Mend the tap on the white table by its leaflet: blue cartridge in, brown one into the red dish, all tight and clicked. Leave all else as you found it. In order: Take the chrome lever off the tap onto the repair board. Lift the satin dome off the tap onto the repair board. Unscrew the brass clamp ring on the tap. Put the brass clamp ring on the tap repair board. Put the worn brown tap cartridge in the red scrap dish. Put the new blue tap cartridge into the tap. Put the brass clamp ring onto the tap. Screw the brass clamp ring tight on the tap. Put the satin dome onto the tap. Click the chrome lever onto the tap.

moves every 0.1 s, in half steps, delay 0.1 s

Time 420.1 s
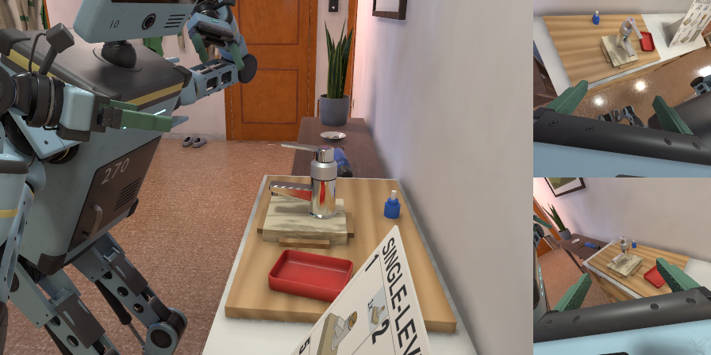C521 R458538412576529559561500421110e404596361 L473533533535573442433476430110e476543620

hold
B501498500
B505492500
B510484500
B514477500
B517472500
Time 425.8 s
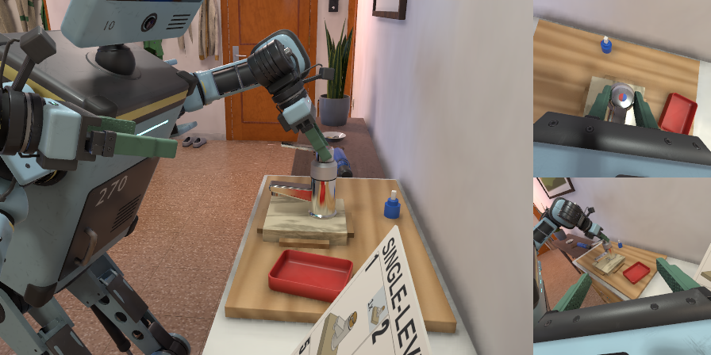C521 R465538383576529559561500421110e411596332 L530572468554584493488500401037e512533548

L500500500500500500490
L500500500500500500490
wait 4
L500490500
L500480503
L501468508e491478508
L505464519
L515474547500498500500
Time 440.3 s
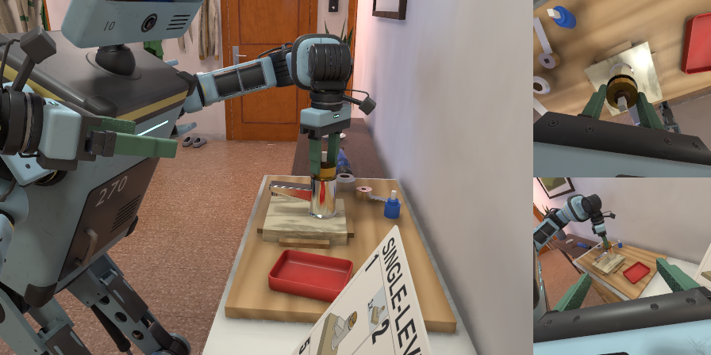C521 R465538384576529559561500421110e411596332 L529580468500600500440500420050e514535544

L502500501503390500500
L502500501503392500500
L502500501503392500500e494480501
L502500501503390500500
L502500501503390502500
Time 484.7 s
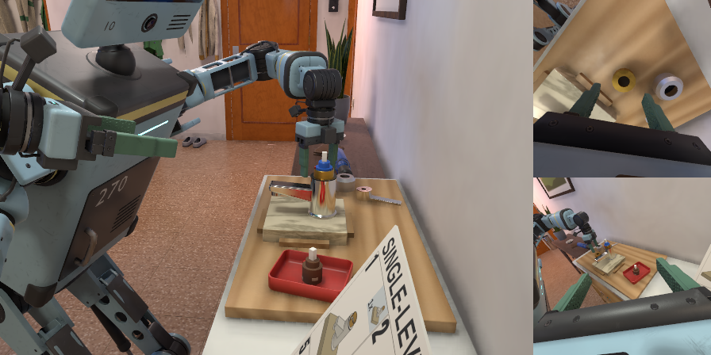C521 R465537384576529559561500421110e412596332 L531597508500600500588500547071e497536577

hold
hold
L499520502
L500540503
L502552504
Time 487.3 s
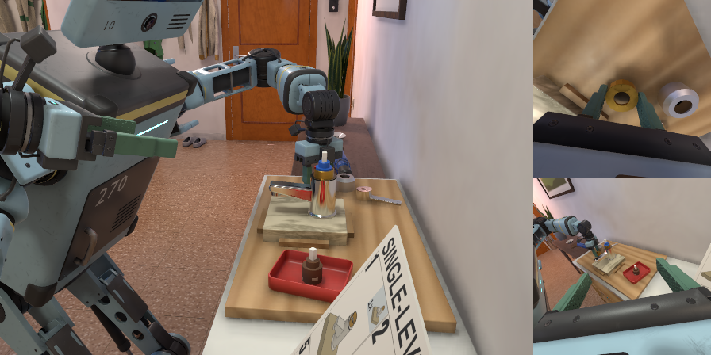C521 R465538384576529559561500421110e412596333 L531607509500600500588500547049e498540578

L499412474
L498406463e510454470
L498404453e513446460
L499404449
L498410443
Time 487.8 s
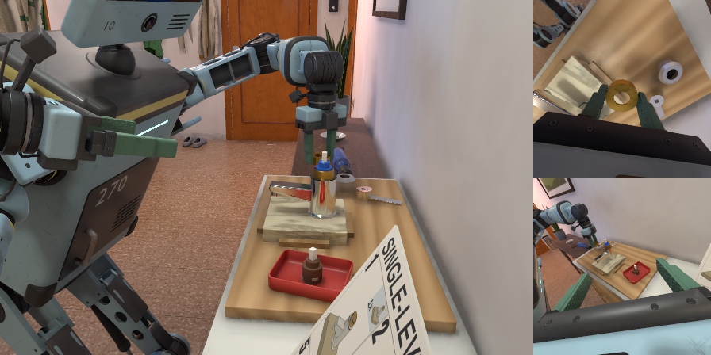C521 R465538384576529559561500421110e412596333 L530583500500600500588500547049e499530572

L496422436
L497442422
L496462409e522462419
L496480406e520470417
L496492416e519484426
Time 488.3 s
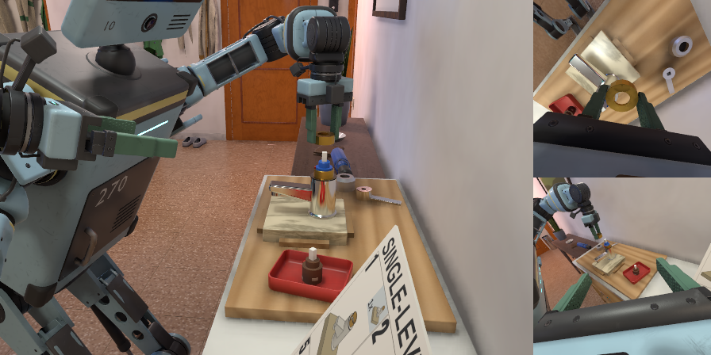C521 R465538384576529559561500421110e412596332 L529567479500600501588500547049e505519555

L498508443e515498451
L500522470e509504474
L500534490
L500538497
L500532500
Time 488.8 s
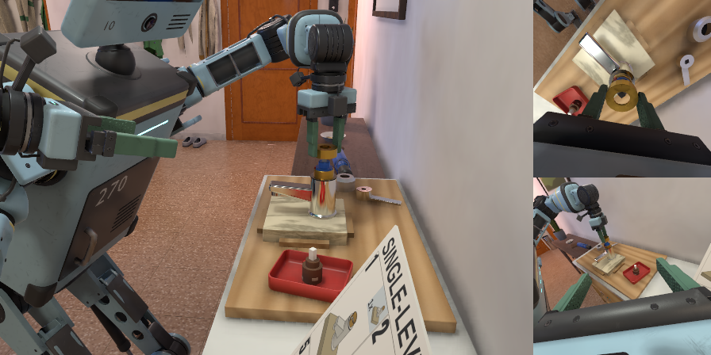C521 R465538384576529559561500421110e412596333 L529572469500600500588500547049e508518543

L500522500
hold
L500502500
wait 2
L499502502
L499506502
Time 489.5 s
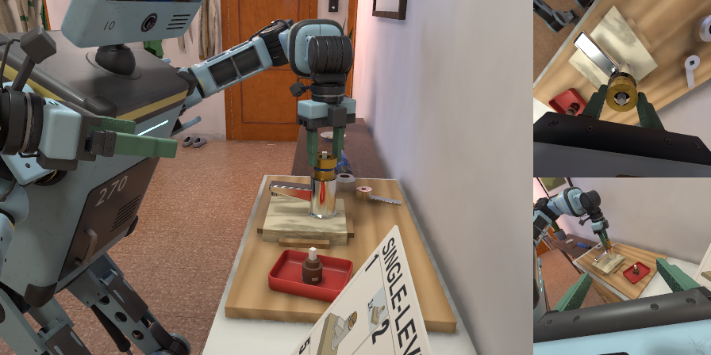C521 R465538383576529559561500421110e412596333 L529576469500600500588500547049e509521543

L500510500
L500512500
L500512500
L500510500
L500506500
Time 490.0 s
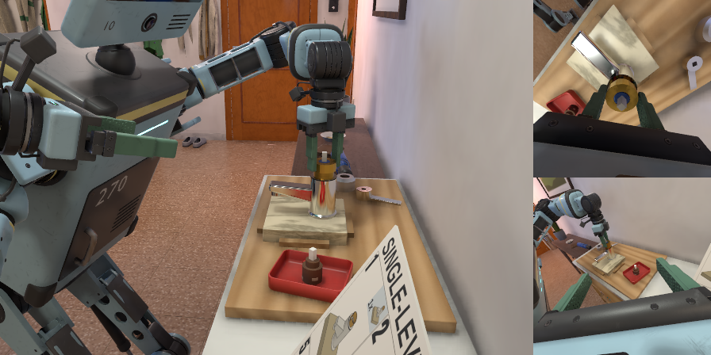C521 R465538383576529559561500421110e412596333 L529579469500600500588500547049e510522544

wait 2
L500502500
L500506500500508500500
L500506500500546500500e503508500
L500506500500584500500
L500506500500604500500e506516502
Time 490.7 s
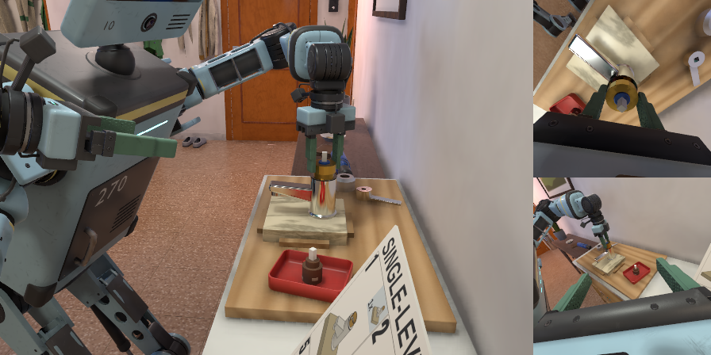C521 R465538384576529559561500421110e412596333 L529579469500600500594500534049e510523544

L500506500498608499500
L500506500497608500500e505516504
L500506500500608500500
L499506502500608500500
L499506502498608499500e506520502
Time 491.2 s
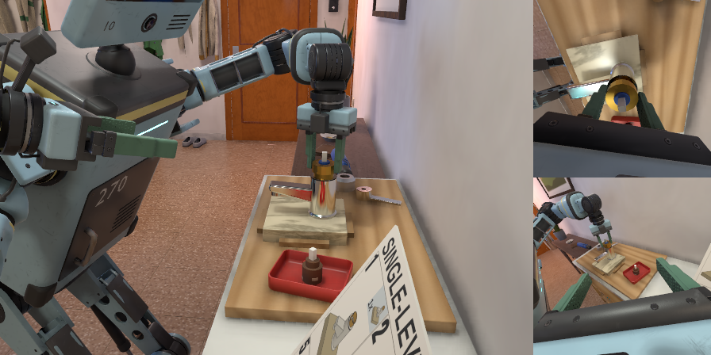C521 R465538384576529559561500421110e412596332 L529579469500600500581500441049e512527544

L499506502498608499500
L499506502500608500500e504516501
L499504502500608500500
L498504503499610502500e503514502
L498504503499608502500
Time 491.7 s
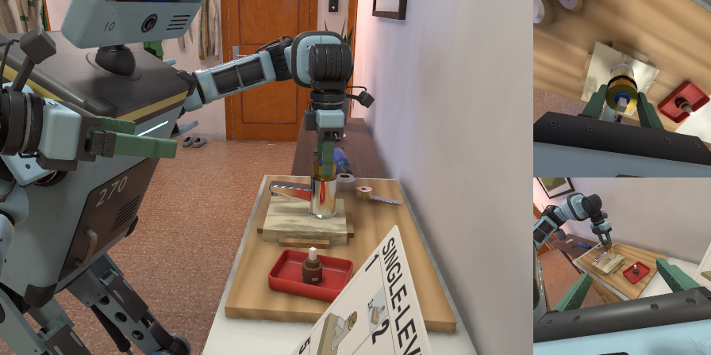C521 R465538383576529559561500421110e412596332 L529580468500600500495500400049e513532544

L498504503499608502500
L498504503497608500500e502512504
L499506504499602502510
L499506504499564502500
L500502503499524502500
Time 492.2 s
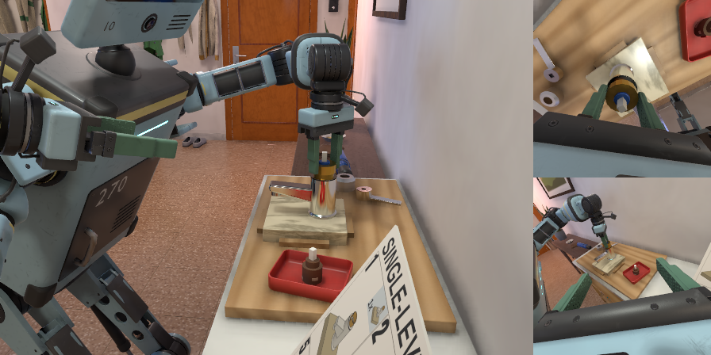C521 R465538383576529559561500421110e412596332 L529580468500600501414501449055e514535544

L500498500
L498500499500492500500
L498500499500454500500
L500500500500414500500e497488500
L500500500502396501500
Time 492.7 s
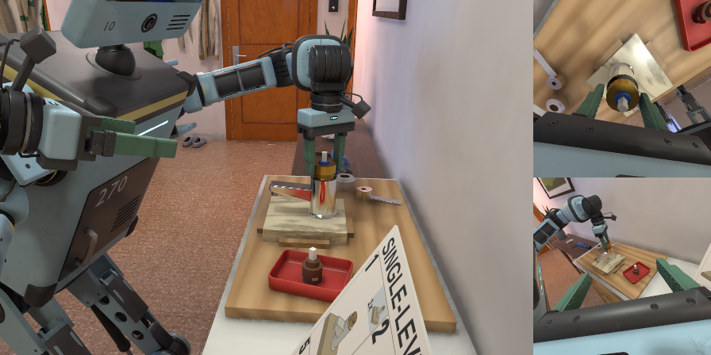C521 R465538383576529559561500421110e412596332 L529580469500600500416500445059e514535544

L500500500502392501500e496482499
L500500500502390501500
L500498500501390498500
L500500500501390498500e496484499
L500502500502390501500
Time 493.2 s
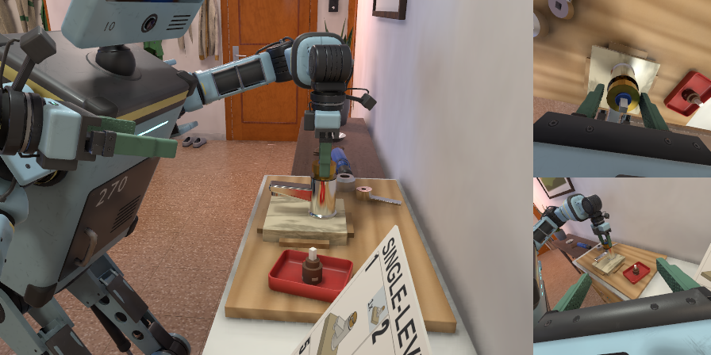C521 R465538383576529559561500421110e412596332 L529580469500600500501500400059e513532544

L498500499502392501500e496484499
L500500500500392500500
L500498500500390500500e494480498
L500500500502390501500
L500500500502390501500
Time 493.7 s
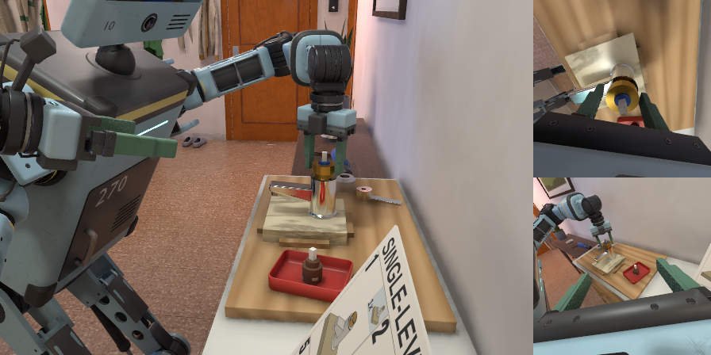C521 R465538384576529559561500421110e412596333 L529580469500600500586500449059e512527544

L500500500500392500500e494482498
L500500500500392500500
L498498499502390501500e492478497
L500500500502390501500
L500500500500392500500e492478494
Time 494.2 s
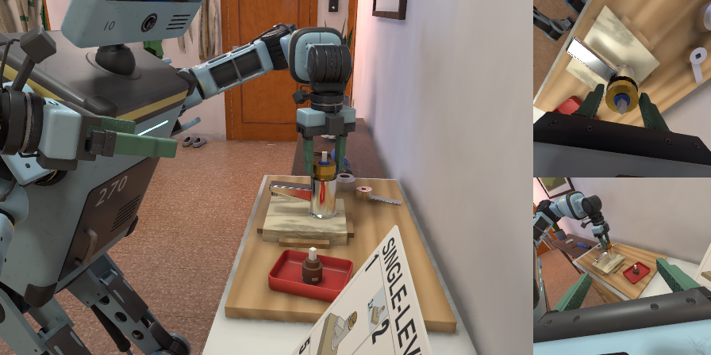C521 R465538384576529559561500421110e412596333 L529580469500600500589500546059e510522544

L500502500500392500500
L500498500502390501500e491478496
L498498499502390501500
L501500498500390500500e489476494
L500500500500392500500
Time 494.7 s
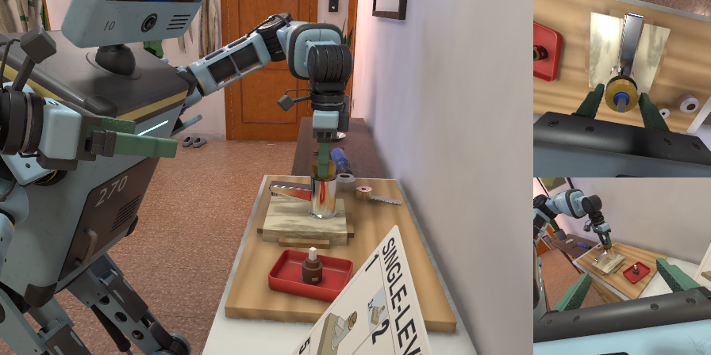C521 R465538384576529559561500421110e412596333 L529580469500600500507500600059e508517542

L500500500502392501500e488474493
L498500499502390501500
L500500500500390500500e486472489
L500500500500392500500
L498498499500400500500
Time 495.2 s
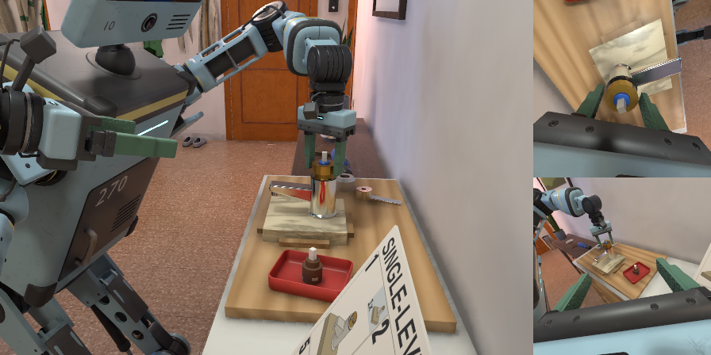C521 R465538383576529559561500421110e412596333 L529580469500600500418500557059e504510540

L500500500500436500500
hold
L500500500
L500500500500500500460
L500500500500500500460
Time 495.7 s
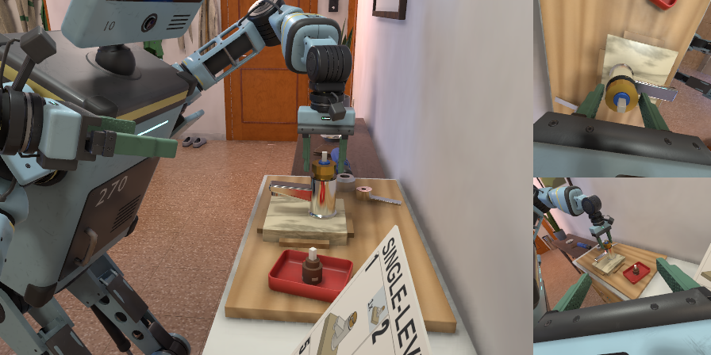C521 R465538384576529559561500421110e412596332 L529580469500600500401500512059e503507539

L500500500500500500460
L498500499500500500490
L498500499502500501490
L498500499502500501490
hold
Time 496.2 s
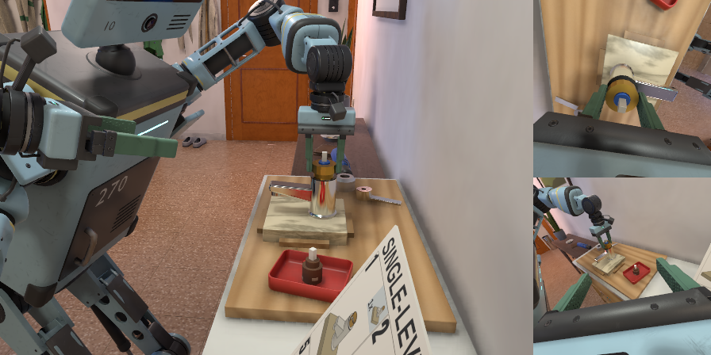C521 R465538384576529559561500421110e412596332 L529580469500600500401500512049e503507539

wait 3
L497500500500546500500e521538516
L499500502500590500500
L499500502499606502500
L499500502499606502500
L500500500497608500500
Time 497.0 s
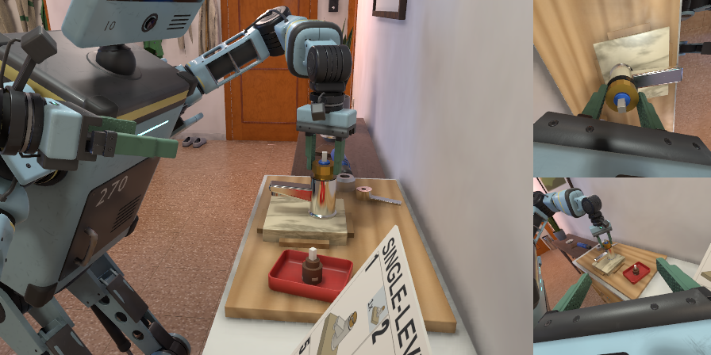C521 R465538383576529559561500421110e412596333 L529580469500600501420500560049e507514542

L499500502497608500500
L499500502498606499500e508520506
L499500502498606499500
L499500502497608500500
L500498503497608500500e505518506
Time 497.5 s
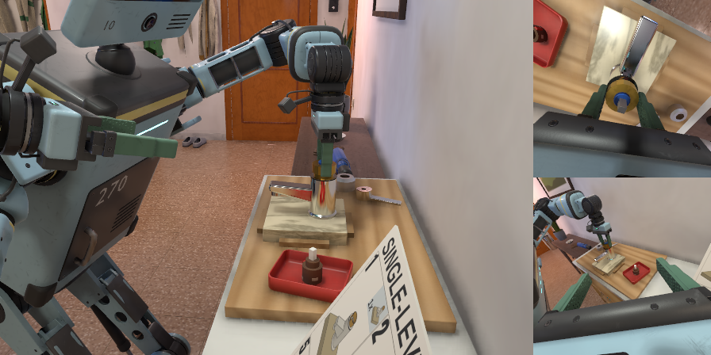C521 R465538383576529559561500421110e412596333 L529580469500600501507499600049e510521543

L500498503497606500500
L500498503497606500500
L500498503497608500500e505516504
L500498503497608500500
L500498503499606502500
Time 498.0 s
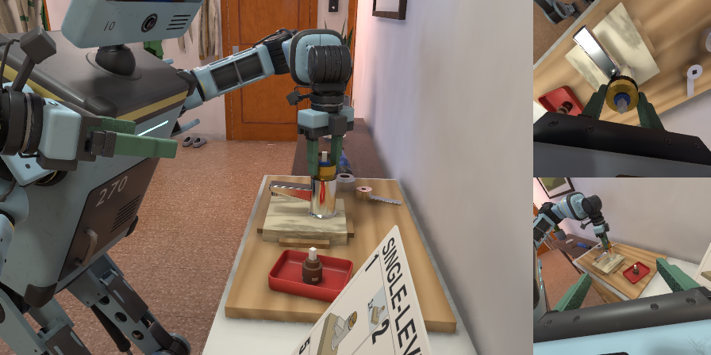C521 R465538383576529559561500421110e412596332 L529580468500600500588499547049e511526544

L500498503499606502500e504514501
L500498503499608502500e502506501
L500498503500608500500e500500500
L500498503500606500500
L500498503500606500500e503510500
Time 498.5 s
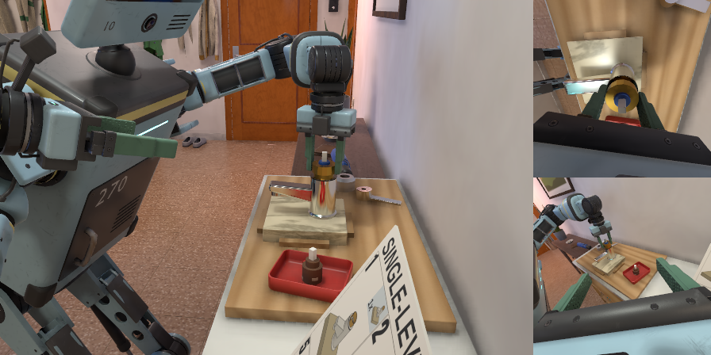C521 R465538383576529559561500421110e412596332 L529580468500600500587500451049e512529544

L500498503500608500500
L500498503498608499500e503514502
L500498503497606500500
L500498503497606500500e503510500
L500498503498608499500
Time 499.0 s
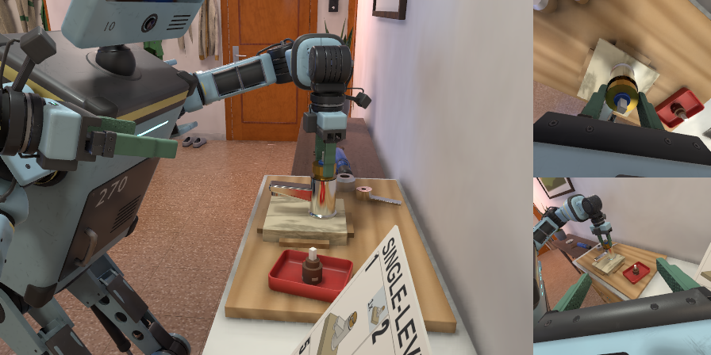C521 R465538383576529559561500421110e412596332 L529580468500600501516501401049e514533544

L500498503498608499500
L499498504497608500500e501510506
L499498504497600500510
L499498504499562502500
L499498504499522502500
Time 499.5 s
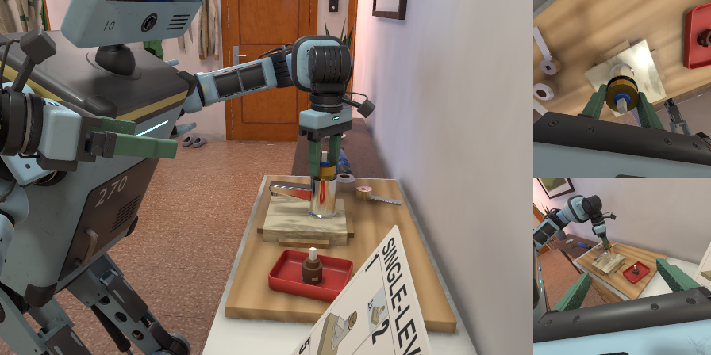C521 R465538383576529559561500421110e412596333 L529580468501600500421501439049e514536544

hold
L500500497500492500500
L500500497500454500500
L500500500500414500500e497488500
L500500500502396501500
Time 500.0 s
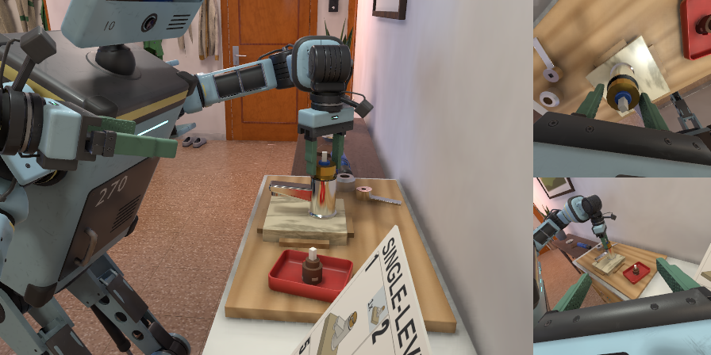C521 R465538383576529559561500421110e412596333 L529580469500600500423500436059e514537544

L500500500502392501500e497484498
L500500500502390501500
L500500500501390498500e496486502
L500500500501390498500
L500500500502390501500e494480501
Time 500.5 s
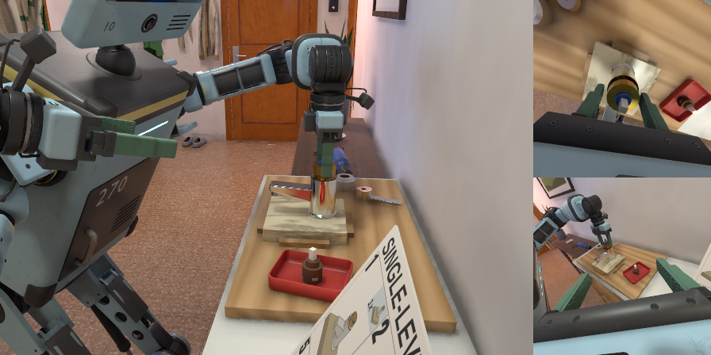C521 R465538383576529559561500421110e412596332 L529580469500600500513500401059e513533544

L500500500502392501500
L500500500500392500500
L500500500500390500500e497488498
L500500500502390501500
L500498500502390501500e494480498
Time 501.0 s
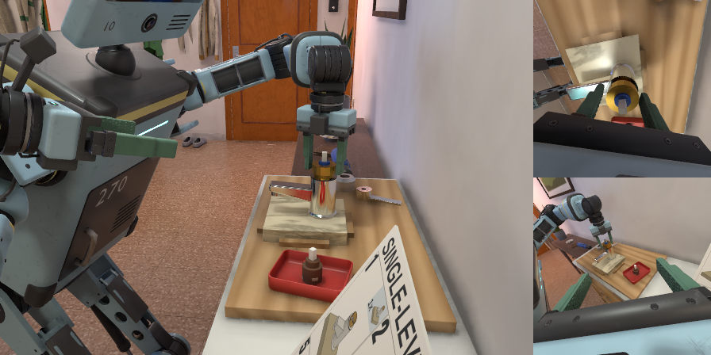C521 R465538384576529559561500421110e412596332 L529580469500600500591500459059e512529544

L500500500500390500500
L500500500500392500500e494482498
L500500500502392501500
L500498500502390501500e494480495
L500500500500390500500
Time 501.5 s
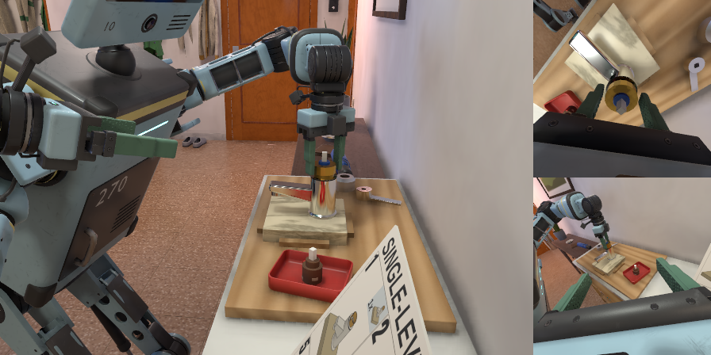C521 R465538384576529559561500421110e412596332 L529580469500600500582500557059e511524544

L498500499500392500500e491478498
L498500499502392501500
L501498498502390501500
L500500500500390500500e491478496
L500500500500392500500
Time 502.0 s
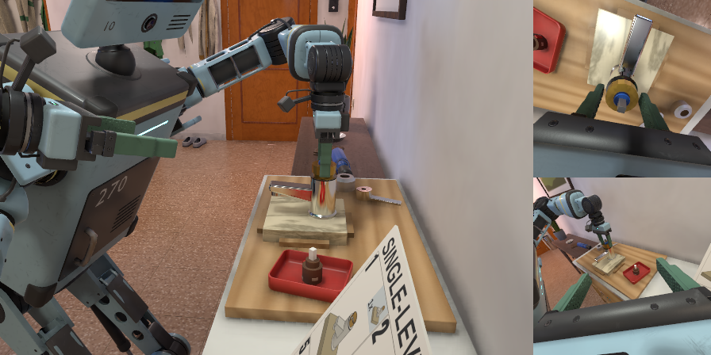C521 R465538383576529559561500421110e412596332 L529580469500600500495500600059e509519543

L500500500500392500500e488472493
L500500500502390501500
L498498499502390501500
L500500500500392500500e489476489
L500500500500398500500
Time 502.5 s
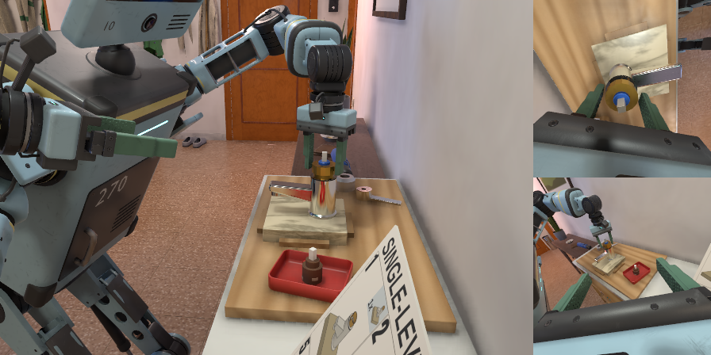C521 R465538383576529559561500421110e412596333 L529580469500600500412500547059e506513541

L500500500500436500500
L500500500500478500500
L500500500
L500500500500500500460
L500500500500500500460
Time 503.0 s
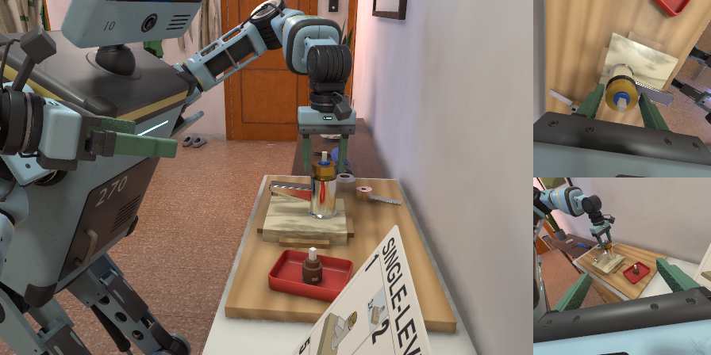C521 R465538384576529559561500421110e412596332 L529580469500600500400500500059e504509540

L500500500500500500460
L500500500500502500490
L500500500500502500490
L500500500500500500490
hold
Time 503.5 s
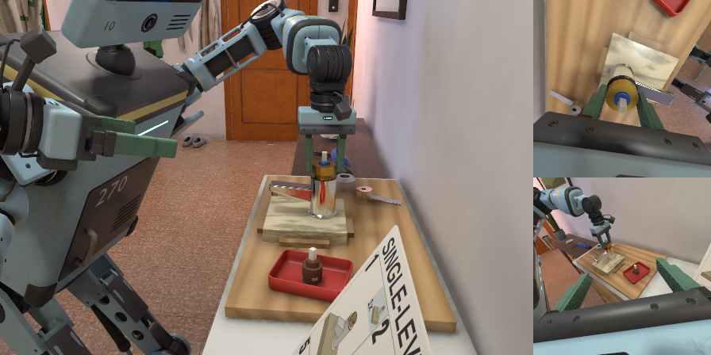C521 R465538383576529559561500421110e412596332 L529580469500600500400500501050e504509540

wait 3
L500500500500546500500
L499500502500590500500e511520506
L499500502500608500500
L499500502498610499500e511522509
L500500500498610499500
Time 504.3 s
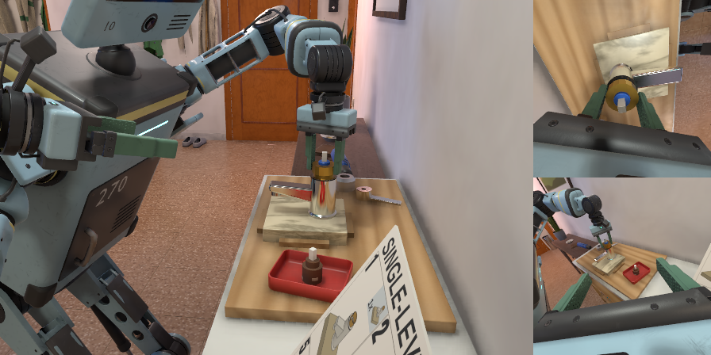C521 R465538383576529559561500421110e412596332 L529580469500600500420500560050e506513541

L500500500498610499500
L500500500498608499500e508522506
L499500502497608500500
L499500502497610500500e507520508
L499500502497610500500
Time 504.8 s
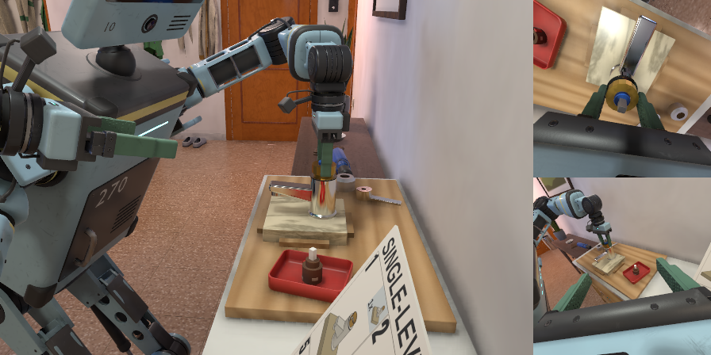C521 R465538383576529559561500421110e412596332 L529580469500600501509499600050e509519542

L500500500497610500500e507520508
L500500500497610500500
L499500502496610502500e505516506
L499500502496610502500
L499500502498610503500
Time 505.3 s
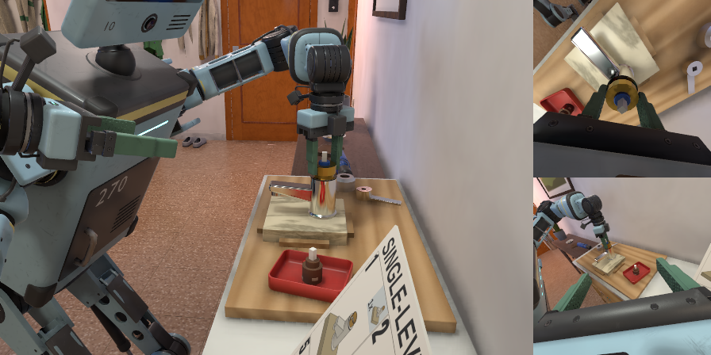C521 R465538383576529559561500421110e412596332 L529580469501600501590499543050e511524543

L500500503499610502500e507522500
L500500503499610502500
L500500503499610502500e504514501
L500498503499608502500
L500498503500610500500
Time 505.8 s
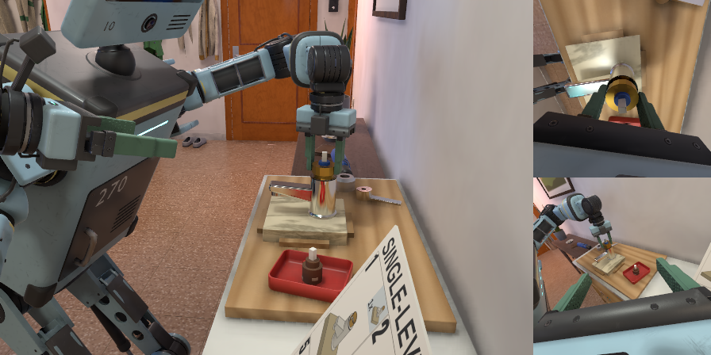C521 R465537383576529559561500421110e412596332 L529580468501600500584499445050e512529544

L500498503500610500500e503510500
L500498503500610500500
L500498503500610500500
L500498503500610500500e504514498
L500498503498608499500
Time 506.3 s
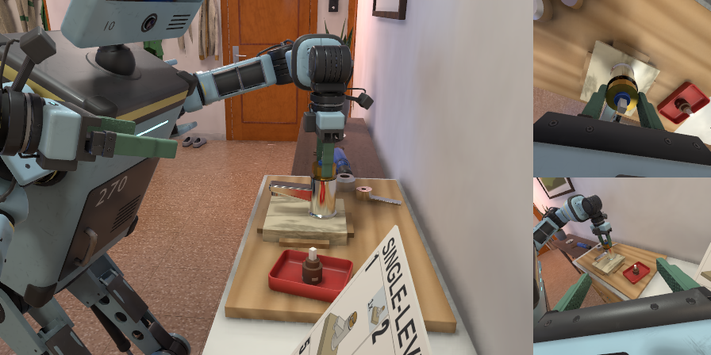C521 R465538383576529559561500421110e412596333 L529580468500600500497500400050e514534544

L500498503498610499500e502508501
L500498503497610500500
L500498503497602500510
L499498504499564502500
L499500502499524502500
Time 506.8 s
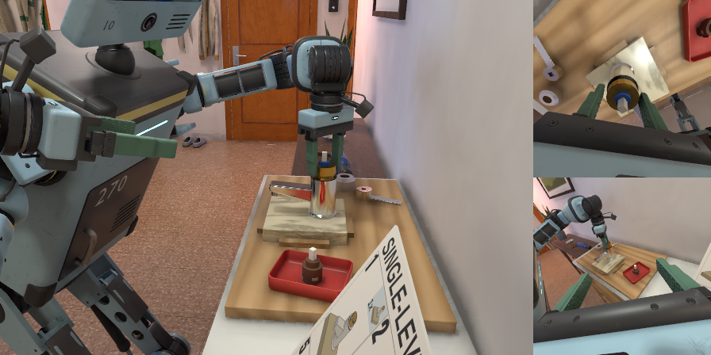C521 R465538383576529559561500421110e412596333 L529580469500600500416501445060e514537544

hold
L501500498500492500500e498492499
L500500500500454500500e496488505
L500500500500414500500
L500500500500394500500
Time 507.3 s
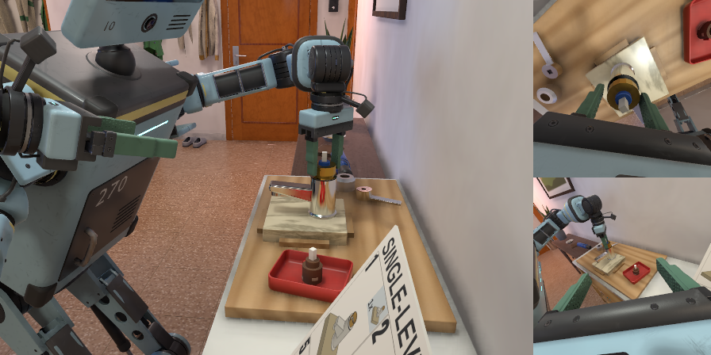C521 R465538383576529559561500421110e412596332 L529580469500600500428500431060e514536544

L498500499502390501500e497484498
L498500499502390501500
L500498500500390500500
L500500500500390500500e496486502
L500500500502392501500
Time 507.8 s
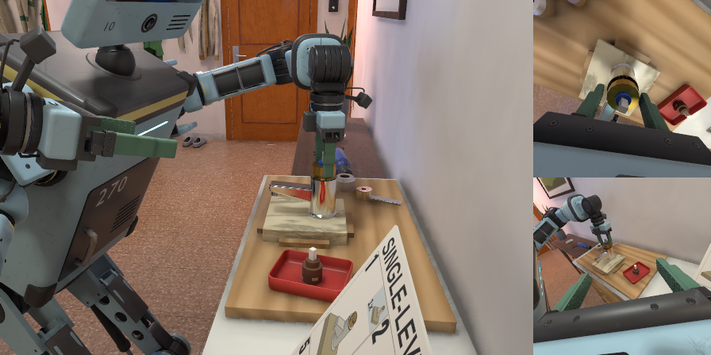C521 R465538383576529559561500421110e412596332 L529580469500600500521500402060e513534544

L500500500502392501500e496482495
L500500500502390501500
L500498500503390500500e494482501
L500500500503392500500
L501500498500392500500e494480498
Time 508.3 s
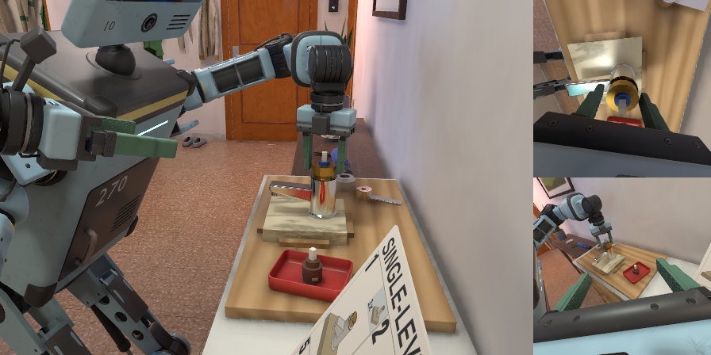C521 R465538384576529559561500421110e412596333 L529580469500600501594500467060e512529544

L500500500500390500500
L500500500500390500500
L500500500502390501500e494482498
L500500500502390501500
L498498499500392500500
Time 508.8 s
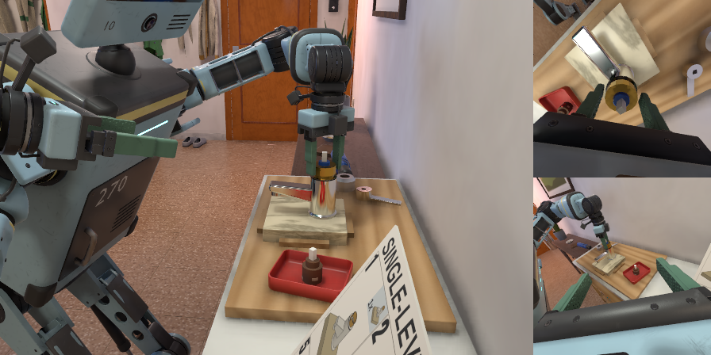C521 R465538384576529559561500421110e412596333 L529580469500600500577500564060e511525544

L498500499500392500500e492480497
L500500500500390500500
L500500500502390501500e491478496
L500500500502392501500
L500498500500392500500e491478496
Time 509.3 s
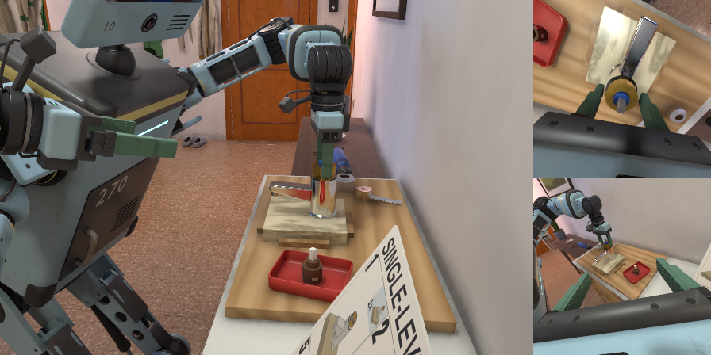C521 R465538384576529559561500421110e412596332 L529580469500600500486499599060e509519543

L500500500500390500500
L498500499500390500500e489474491
L501500498502390501500
L500498497502392501500
L500500500500398500500e486474492
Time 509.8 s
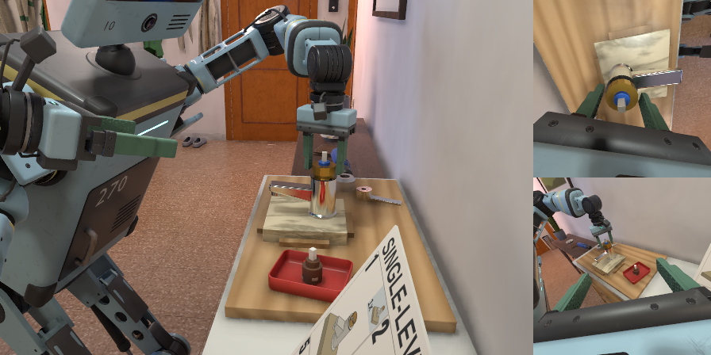C521 R465538383576529559561500421110e412596333 L529580469500600500408500540060e506513541

L499500502500436500500
L499498502500478500500
L500500500
L501500498500500500460
L500500500500500500460
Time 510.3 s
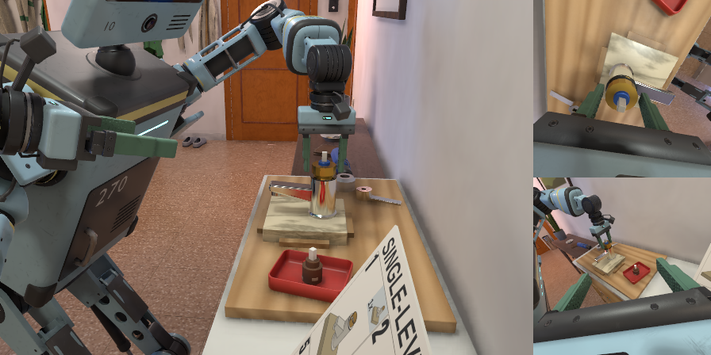C521 R465538384576529559561500421110e412596332 L529580469500600500400500502060e504510540

L500500500500500500460
L499500502500500500490
L499500502500500500490
L499500502500500500490
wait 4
L499500502500546500500
L499500502500590500500
L499500502498606499500e511522509
